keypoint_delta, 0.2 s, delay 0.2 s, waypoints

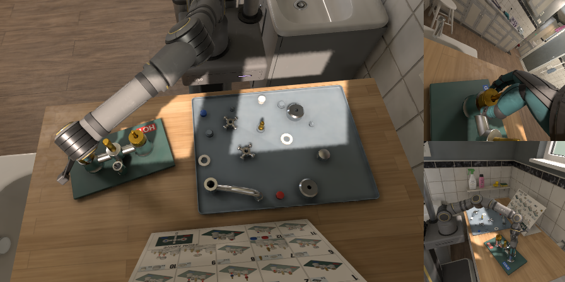R -376 666 269, 1 100 -1, -82 1 57, 37, tips 12 13 105, 20 62 105, 6 63 105. Base. Camera 1600, -3 91 41, 100 3 0

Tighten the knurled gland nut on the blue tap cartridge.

R502501499518501528481500479t502497500i500505500m501505499 B500500500
